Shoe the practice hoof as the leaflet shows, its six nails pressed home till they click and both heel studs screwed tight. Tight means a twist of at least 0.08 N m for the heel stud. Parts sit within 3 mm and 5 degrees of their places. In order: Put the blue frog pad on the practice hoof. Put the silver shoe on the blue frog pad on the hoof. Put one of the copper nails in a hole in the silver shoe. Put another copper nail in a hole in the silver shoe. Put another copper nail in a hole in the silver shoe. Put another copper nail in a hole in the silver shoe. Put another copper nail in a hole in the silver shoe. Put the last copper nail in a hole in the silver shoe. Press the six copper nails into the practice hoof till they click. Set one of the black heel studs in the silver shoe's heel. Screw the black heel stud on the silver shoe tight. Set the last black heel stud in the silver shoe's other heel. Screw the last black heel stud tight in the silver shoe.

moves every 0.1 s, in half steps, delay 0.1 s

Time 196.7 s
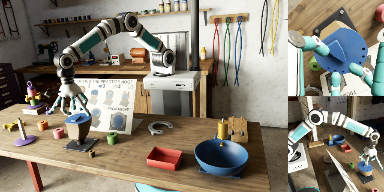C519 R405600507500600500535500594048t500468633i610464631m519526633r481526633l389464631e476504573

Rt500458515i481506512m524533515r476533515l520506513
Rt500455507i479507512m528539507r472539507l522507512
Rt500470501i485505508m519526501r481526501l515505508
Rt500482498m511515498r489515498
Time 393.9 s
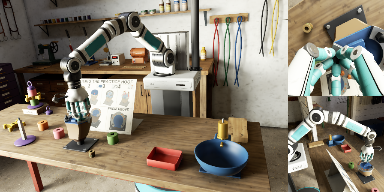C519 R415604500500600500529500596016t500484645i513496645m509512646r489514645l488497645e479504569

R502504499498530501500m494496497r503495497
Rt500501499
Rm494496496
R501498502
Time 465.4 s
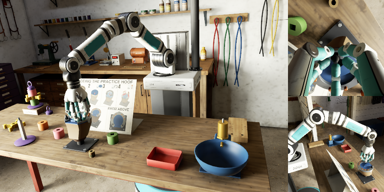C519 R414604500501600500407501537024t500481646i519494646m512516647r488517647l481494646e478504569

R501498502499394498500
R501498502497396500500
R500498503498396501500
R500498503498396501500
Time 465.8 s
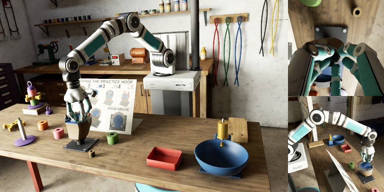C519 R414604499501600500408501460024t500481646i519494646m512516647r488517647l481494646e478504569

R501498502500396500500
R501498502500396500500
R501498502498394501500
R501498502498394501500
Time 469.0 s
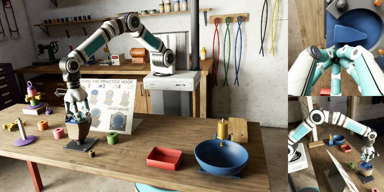C519 R414604500501600500597499524012t500486647i514496646m508512647r492511646l487496646e478504569

R501498502500606500500
R501498502502606499500
R501498502502604499500
R501498502501604502500
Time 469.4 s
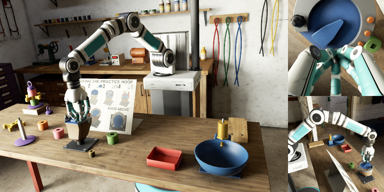C519 R414604500501600500585499448012t500486647i514496646m508511647r492511646l487496646e478504569

R501498502501606502500
R501498502500606500500
R501498502500606500500
R501498502500604500500
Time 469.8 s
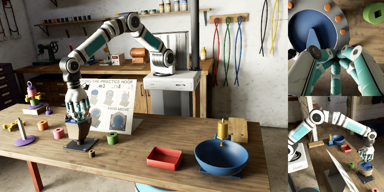C519 R414604500501600500522500403012t500486647i514496646m508511647r492511646l487496646e479504569

R501498502502604499500
R501498502502606499500
R500498500500606500500
R501498502500604500500t500509495i488503493m493488493r507491494
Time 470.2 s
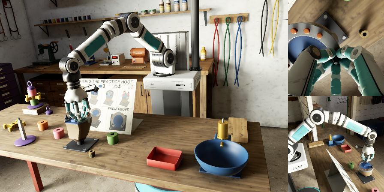C519 R414604500501600501446501416012t500486647i514495646m508511647r492511646l487496646e478504569

R501498502500604500500
R501498502500606500500
R501498502500606500500
R501498502500606500500
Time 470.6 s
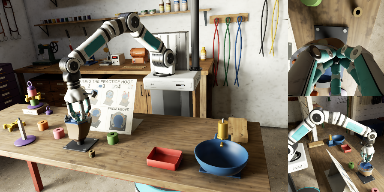C519 R414604500501600500402501479012t500486647i514495646m508511647r492511646l487496646e478504569

R501498502500606500500
R501498502502604499500
R501498502502604499500
R501498502501606502500
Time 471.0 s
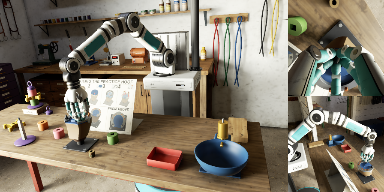C519 R414604500501600500416501555012t500486647i514495646m508511647r492511646l487496646e478504569

R501498502501606502500
R501498502500604500500m493489493l512502493
R500498503500604500500
R500498503500606500500
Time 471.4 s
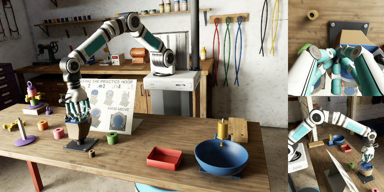C519 R414604500501600500480501598012t500486647i514495646m508511647r492511646l487496646e479504569

R501498502500606500500
R501498502502592499500
R501498502502552499500
R501498502500516500500
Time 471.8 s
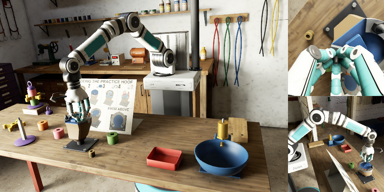C519 R414604500501600500548499588012t500486647i514495646m508511647r492511646l487496646e478504569

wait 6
Rt500506497i492502496m495493496r504494496l507501496
Rt500501499i498501499m499498499r501499499l502500499
Rt500499500i501500500m500501500r500501500l499500500
Rm500501500
R501500502500498500500t500499500i501500500m501501500r500501500
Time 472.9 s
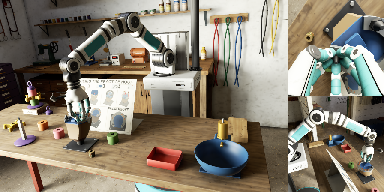C519 R414604500501600500550500586014t500484647i515495647m509512647r491512647l486496647e478504569

R501500502500490500500r499501500l499500500
R501498502500456500500t500496499i503499499m502503499r498503499l496499499
R500498503498418501500i504498499m502503499
R501498502497398500500t500498500i503499500m502502500r498502500l497499500
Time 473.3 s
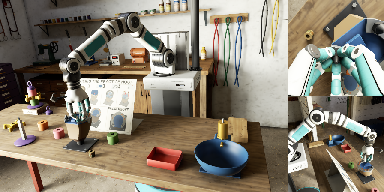C519 R414604500501600500537500593018t500483647i517495647m510514647r491513646l485495646e478504569

R501498502499394498500i501500501m502502501
R500498503500396500500m501501500r499501501l499499501
R500498503498396501500
R501498502498396501500
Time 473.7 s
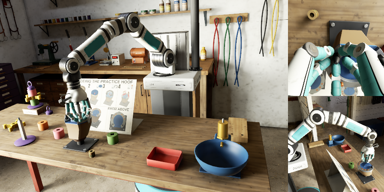C519 R414604500501600500461500592023t500481647i519494647m512516647r489515646l482494646e478504569

R501498502500396500500
R501498502499394498500
R501498502499394498500t500499500
R500498503498396501500
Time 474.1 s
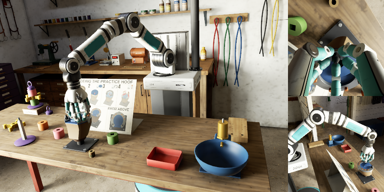C519 R414604500501600500407501537023t500481647i519494647m512516647r489516647l481494647e478504569

R501498502498396501500
R501498502500396500500
R501498502500396500500
R501498502500394500500
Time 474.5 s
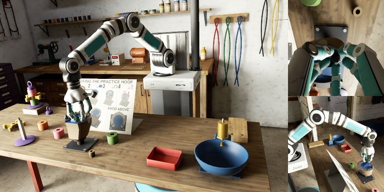C519 R414604500501600500408501461024t500480647i519494647m512516647r489516647l481494647e478504569

R501498502499394498500
R501498502499396498500
R501498502498396501500
R501498502498396501500
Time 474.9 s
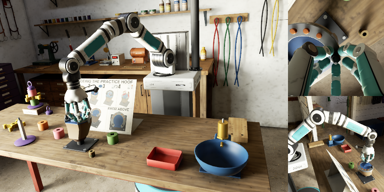C519 R414604500501600500463501407024t500480647i519494647m512516647r489516647l481494647e478505569

R501498502500396500500
R501498502500394500500
R501498502497394500500
R501498502497396500500
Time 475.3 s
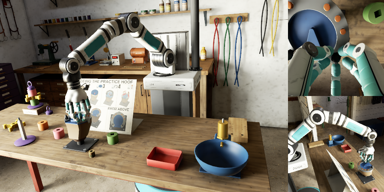C519 R414604500501600501541500409024t500480647i519494647m512516647r489516647l481494647e478504569

R500498503500396500500
R501498502500396500500
R501498502498402501500
R501498502498438501500
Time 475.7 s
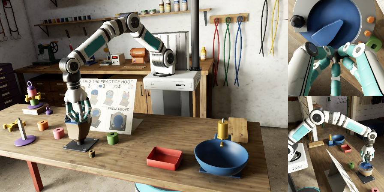C519 R414604500501600500593499464024t500480647i519494647m512516647r489516647l481494647e478504569

hold
hold
Rt500502500i498501500m499499500r501499500l501501500
R501498502500500500500t500505500i495502500m497496500r503496500l505502500
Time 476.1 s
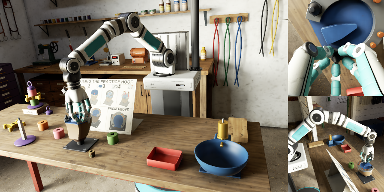C519 R414604500500600500600500491024t500480647i519494647m512516647r489516647l481494647e479504569

Rt500505500i495502500
Rt500505500i494502500m497496500r503496500l505501500
Rt500501500i499500500m496496500r503495500l505502500
Ri499500499m496495500r502497500l501500500
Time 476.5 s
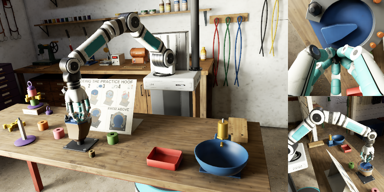C519 R414604500500600500600500491015t500484647i515496648m509513647r491512647l486495647e479504569

Rt500504498i493502496m497496497r503496497l504501497
Rt500509496i487504494m495493494r506493494l510503494
Rt500512494i484505491m493489491r508489492l514505492
Rr508489492l513504492
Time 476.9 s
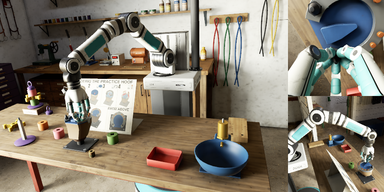C519 R414604500500600500600500491012t500485647i514496647m508511647r492511647l487496646e478504569

R501498502500508500500i484504491l513503492
R501498502500544500500i484503491m493489492
R502496503500582500500
R502496503500602500500t500511494m492488492r508488492l513503492
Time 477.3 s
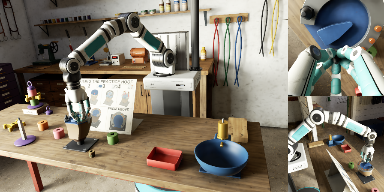C519 R414604500500600500595500469012t500485647i514496647m508511646r493511646l487496646e478504569

R500498503500606500500i483504490m492487491r508488491l514503491
R500498503500604500500
R501496502502604499500
R501496502502606499500
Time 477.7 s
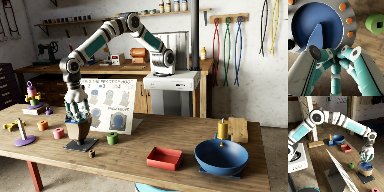C519 R414605500501600500545500411012t500485647i514496647m508511646r493511646l487496646e478504569

R501498502500606500500
R501498502501606502500
R501496502501604502500
R501496502500604500500
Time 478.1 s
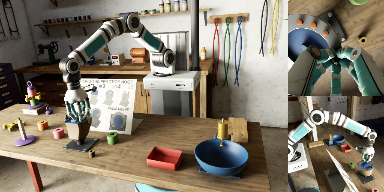C519 R414605500501600501468501405011t500485647i514496647m508511646r493511646l487496646e478504569

R501496502500606500500
R501496502500606500500
R501498502500604500500t500512493i483503490l514502492
R500496500500604500500
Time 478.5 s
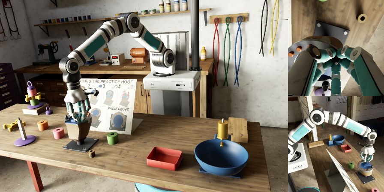C519 R414605500501600500410501457011t500485647i514496647m508511646r492511646l487496646e478504569

R500496500501606502500
R501496502501606502500
R501496502500606500500
R501496502500604500500
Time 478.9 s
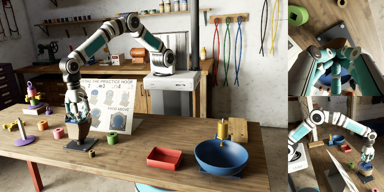C519 R414605500501600500406501534011t500485647i514496647m508511646r492511646l487496646e478504569

R501496502500604500500
R501496502500606500500
R501496502500606500500
R500498500503604500500
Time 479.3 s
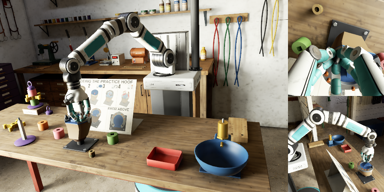C519 R414605500501600499458501591011t500485647i514496647m508511646r493511646l487496646e478504569

R500498500503604500500
R501496502500606500500i484506491m491489492r506486492l516498492
R501496502500600500500i486508491m489491492r504484492l517496492
R501496502500562500500i486510491m487492492r502483491l517494491
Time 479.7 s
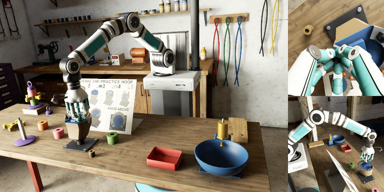C519 R414605500501600499534500594011t500486646i512492647m511508646r496513646l486499646e478504569

hold
R501496502500504500500i487512491m486493492r500482491l518493491
Ri488512492r500481491l515501492
hold
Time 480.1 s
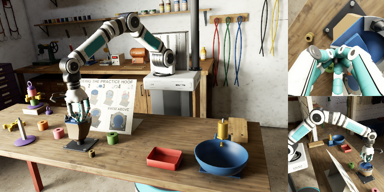C519 R414605500501600500550500586012t500486646i511493647m511508646r496514646l488493646e478504569

Rt500508495i491510494m491494494r503487493l511502494
Rt500503498i497503498m496498498r500495498l504501498
Rt500499500i500499500m501500500r499500500l500499500
Ri500499500r499500500l500499500
R501498502t500499500i500500499m500501500l500499500
Ri501500499r499500499l499499499
Rt500498499i503500499m501503499r498502499l497499499
Rt500497499i504499499m502504499r497503499l496498499
Rt500497500i503499500l497499500
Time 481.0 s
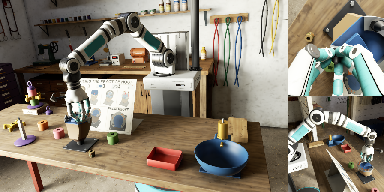C519 R414605500501600500551500586017t500483646i514492646m513510646r494516646l485492646e478504569

Ri503500501m500503501r497501501l498500501
Rt500499501i502501501m499503501r496499501l498502501
Ri502502501m498502501
Rt500499500i502502500m499502500r498499500
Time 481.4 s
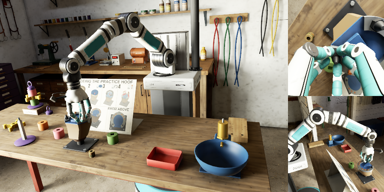C519 R414605500501600500551500586023t500481646i517492647m513514646r490517646l482492646e478504569

Rm499501500l499501500
Rr499500500
R501494502
R501480502
R500462503498498501500
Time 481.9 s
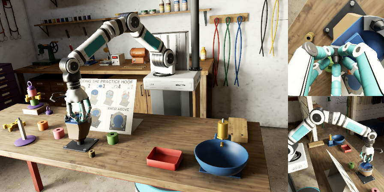C519 R414604500501600500551500586024t500480646i519494647m512516646r489516646l481494646e478504569

R492450506495494506500
R484442512491488511500t500498500i502500500m501502500r498502500l498499500
R470430517485476520500t500494500i505498500m503505500r496504500l494498500
R461418521478468528500t500491500i508497500m505508500r495507500l491497500
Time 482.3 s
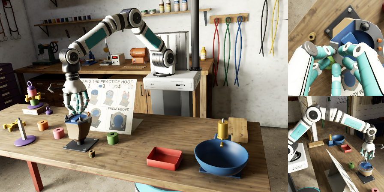C519 R411593501495600494544507589026t500479646i520494647m512517646r488517646l480493646e481499573

R461418521479468530500t500489500i510497500m506509500r494509500l489497500
R465426520484472529500t500489500i511497500m507510500r493509500l489497500
R473446514490480524500t500489500i512496500m507510500r493510500l489497500
R483464510493488517500t500489500i512496500m507510500r493510500l489496500
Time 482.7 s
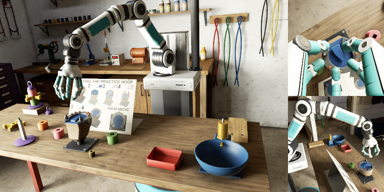C519 R402576504477595478519527594051t500466646i531490646m519527646r481527646l468490646e488489584

R491482504497494510500t500489500i512496500m507509500r493510500l489496500
R498492504t500489500i511496500m507509500r493509500l489496500
Rt500489500i511496500m507509500r493509500l489496500
Rt500489500i511497500m507510500r493509500l489496500
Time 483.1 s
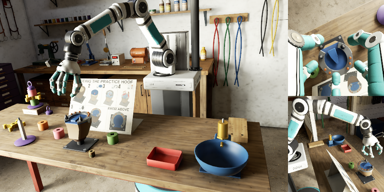C519 R401573505472593475514530594079t500452646i545485647m528538646r472538646l455485646e490487587

R501498502t500489500i511497500m507510500r493510500l488496500
Rt500489500i511497500m507510500r493510500l488497500
Rt500489500i511496500m507509500r493510500l489497500
Ri508497500m505507500l492498500
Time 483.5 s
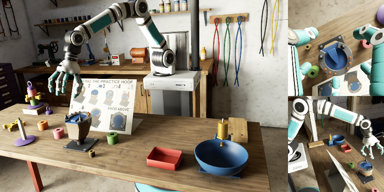C519 R401573505472593475514530594108t500438646i558481647m536550646r464550647l441481647e490487587

hold
Rl498499500
hold
hold
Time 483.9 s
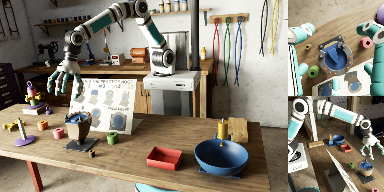C519 R401573505472593475514530594120t500432646i564479647m540555646r460555647l436479647e490487587

hold
hold
hold
hold
